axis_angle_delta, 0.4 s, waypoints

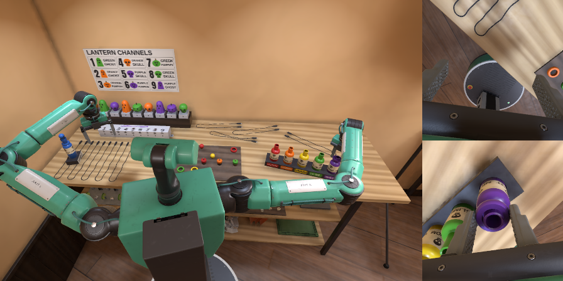R 272 -879 140, 0 0 -100, -88 -47 0, 43. L 558 308 303, 0 0 -100, 29 -96 0, 110. Base. Camera -415 -48 1010, 74 -15 -65, -22 -97 -2

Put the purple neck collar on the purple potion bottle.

right position: -0.1 0.0 -1.0; gripper: 3.3
left position: 0.0 0.1 0.0
base: 0.0 0.0 0.0
